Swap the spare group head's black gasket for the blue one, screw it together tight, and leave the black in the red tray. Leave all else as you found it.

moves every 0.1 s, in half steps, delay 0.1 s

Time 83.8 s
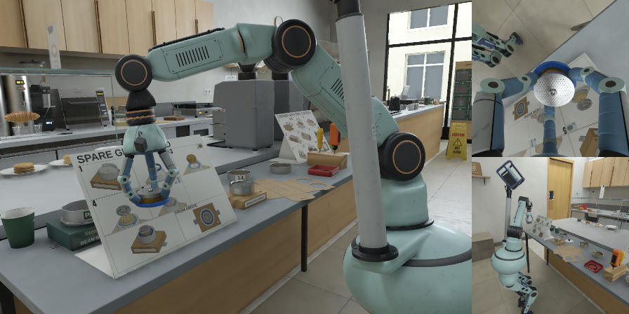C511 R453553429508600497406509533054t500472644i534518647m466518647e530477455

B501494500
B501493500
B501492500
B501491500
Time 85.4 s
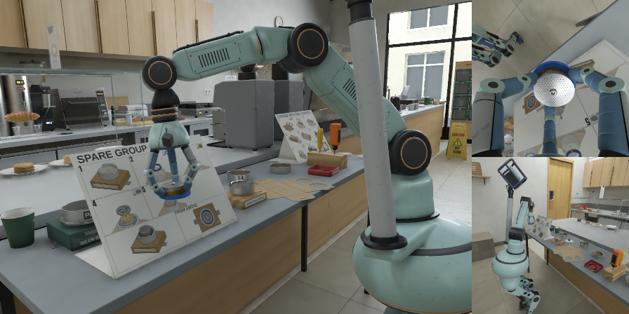C511 R464553440508600497406509533054t500472644i534518647m466518647e540477466

B500494500
B500496500
B501497500
hold
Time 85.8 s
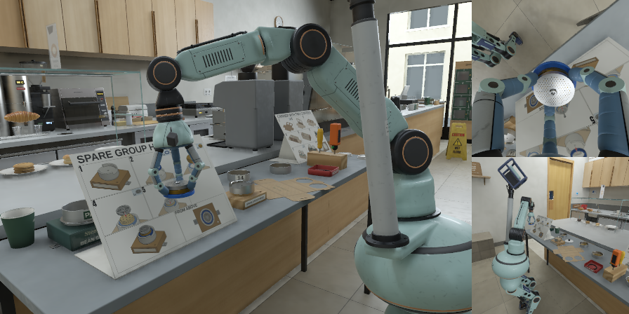C511 R465553442508600497406509533054t500472644i534518647m466518647e542477468

hold
B500499500
B500498500
B500497500
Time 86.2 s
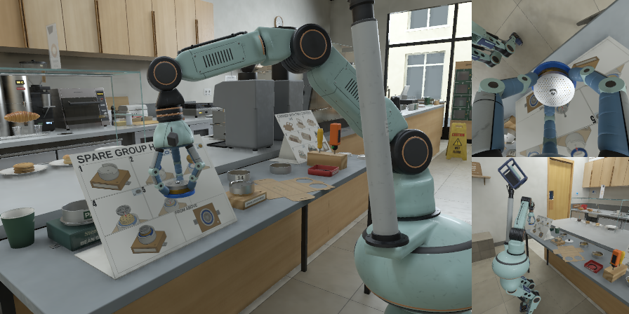C511 R465553443508600497406509533054t500472644i534518647m466518647e542477469

B500496500
B501495500
B501493500
B501492500
